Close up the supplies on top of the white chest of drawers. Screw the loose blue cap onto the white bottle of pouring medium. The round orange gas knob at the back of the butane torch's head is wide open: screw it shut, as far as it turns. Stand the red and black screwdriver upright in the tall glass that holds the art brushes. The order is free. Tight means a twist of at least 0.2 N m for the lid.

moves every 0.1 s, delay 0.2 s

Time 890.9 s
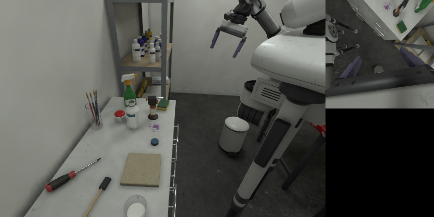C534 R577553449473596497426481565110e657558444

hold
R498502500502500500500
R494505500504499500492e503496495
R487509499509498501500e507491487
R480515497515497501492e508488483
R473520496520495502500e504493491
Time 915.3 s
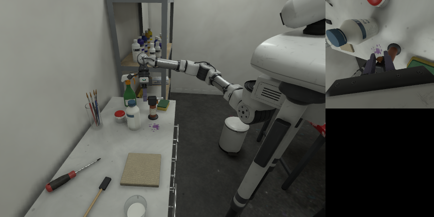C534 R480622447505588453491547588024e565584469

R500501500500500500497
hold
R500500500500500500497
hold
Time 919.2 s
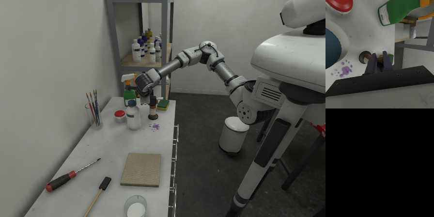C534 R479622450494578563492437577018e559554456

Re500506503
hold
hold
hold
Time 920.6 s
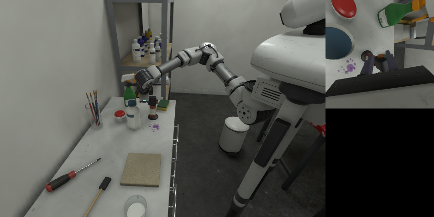C534 R479616446491578562494438578034e559555457

R475464476487506524500
R474474475485507525500
R473484474484506524505
R473493473483507524500
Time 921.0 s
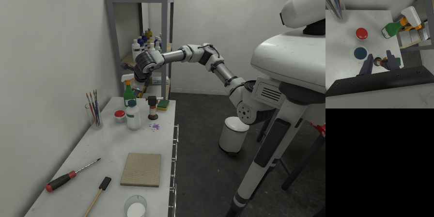C534 R469597435469581550519453586038e559556458

R473498472482507524500
R473499472480507523500
R474498471478508521504
R474499469477509519500
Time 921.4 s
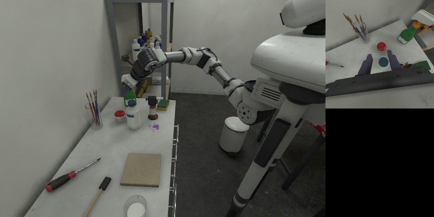C534 R459593425448577537539482590043e557563460

R473499467475510518503e479529495
R471499464472513515500e473531490
R471499462470515511500e469525483
R471500459469516507500
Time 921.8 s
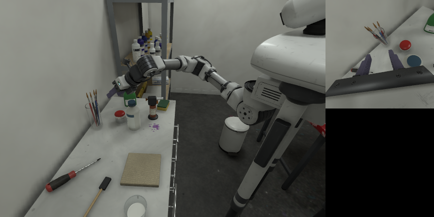C534 R445592410428566519550531580050e550574459

R471500458469517504500
R472501457469518500500
R475501458471519496500
R478502458473520491500
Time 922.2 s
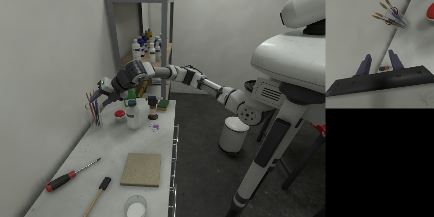C534 R432592392424564508561567543050e535584449

R479502458474520489500
R480503458475519488500
R481504459477519487500
R483512462479518488500
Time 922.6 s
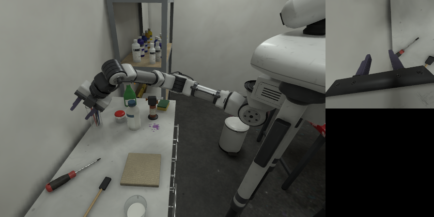C534 R422593374433574501574567493050e520585430

R485523465482516490500
R487537472486513491500
R490546477489511493500
R491552480490509494500
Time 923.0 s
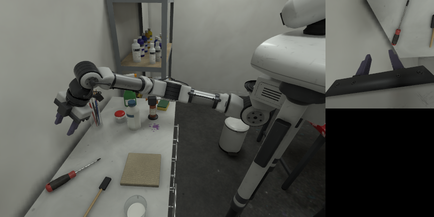C534 R414598357447584492577544454050e512585410

R492554481491508494500
R493550483493507495500
R494543485494507496500
R496530490495505497500
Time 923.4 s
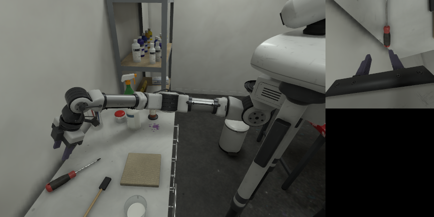C534 R410620348455588486573527437050e509595402

R498518493497503498500
R499508497
hold
hold
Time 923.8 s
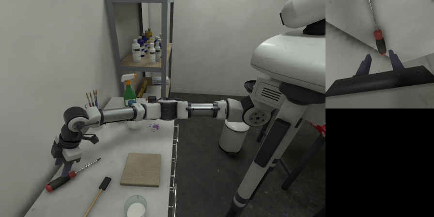C534 R408634343458589483569519430050e509601397

hold
R498509499
R496520499500499501497
R493529498
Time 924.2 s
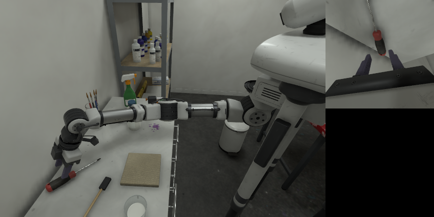C534 R408635343458589483568519430050e509601397

R492532498
R495524497
R497512499
R498504500
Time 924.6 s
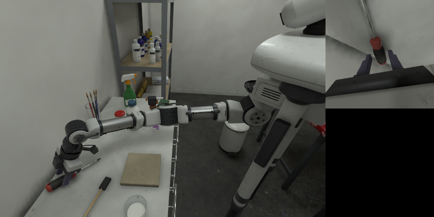C534 R405648342458589483569519430047e509606394

hold
R500500500
R500500500500500500460
R500500500500500500460
R500500500500500500460
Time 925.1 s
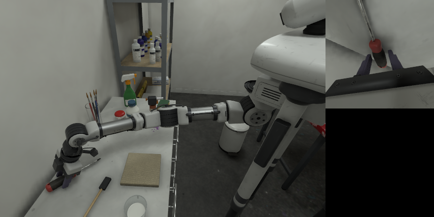C534 R405649341457589483569519430047e509607393

hold
R500500500500500500460
R500500499500500500490
R500500500500500500490
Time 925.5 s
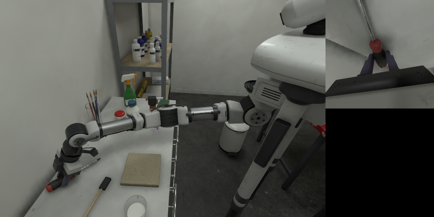C534 R405649341457589483569519430034e509607393

R500500500500500500490
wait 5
R502496501500498500500
R504492503500495500500
R508488507500487500500
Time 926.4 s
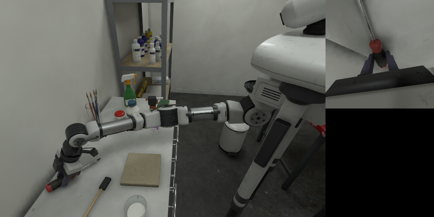C534 R405649341457589483569519430033e509607393

R512486511500480500500
R517487516500473499500
R520489518500469499500
R522492519500467500500
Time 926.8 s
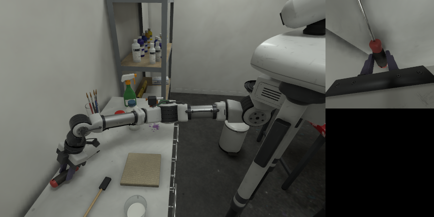C534 R409644345462589473583520448033e510607399

R522494519500467500500
R522496520500467499500
R523498521501467499500
R523499521500466500500
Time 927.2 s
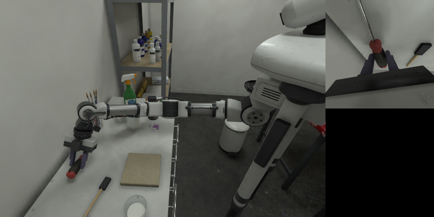C534 R418641353479589458598520493033e512608409

R523500521500466500500
R523500522501466499500
R523500522501465499500
R523500522500465500500
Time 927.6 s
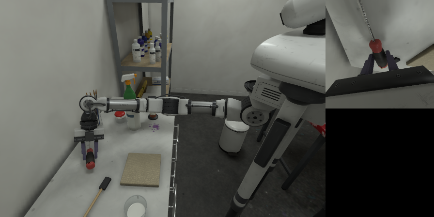C534 R428640363502589454589520542033e513606412

R523501523500466500500
R522502524501467500500
R521503524501467500500e500489500
R521506524501467500500e501487505
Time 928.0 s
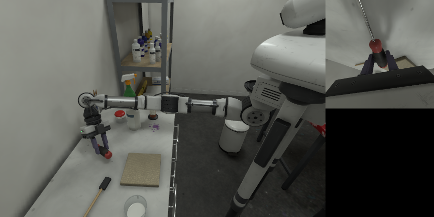C534 R438641373525589461556520580033e512602411

R520507525501468500500e503488509
R519509524500470500500e503489512
R516510521500473500500e504490512
R511510515501481500500e503496508
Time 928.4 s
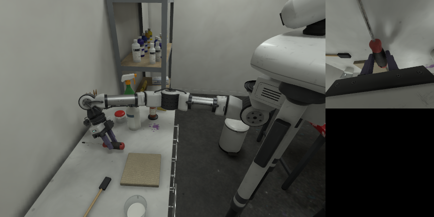C534 R448644383540589478512519597033e512597413

R506510508500489500500e502498505
R503508505500494500500
R501505503
hold
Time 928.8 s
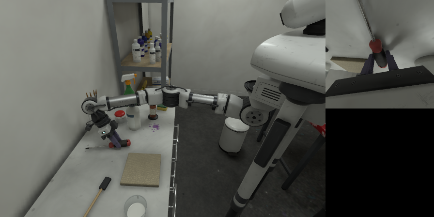C534 R452648389545589488487519597033e513594417

hold
hold
R500500500500500500513
hold
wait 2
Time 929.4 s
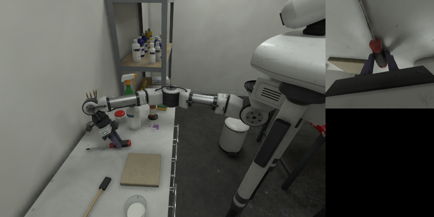C534 R452649389545589489486519597033e513595417

hold
hold
R500498500500500502505
R501496500500500505500
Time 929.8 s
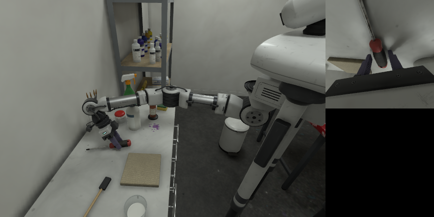C534 R452649389545589489486519597046e513595417

R503494501500501509506
R505492501500501515500e519485540
R506491501499502520500e527483548
R507491502499502523500
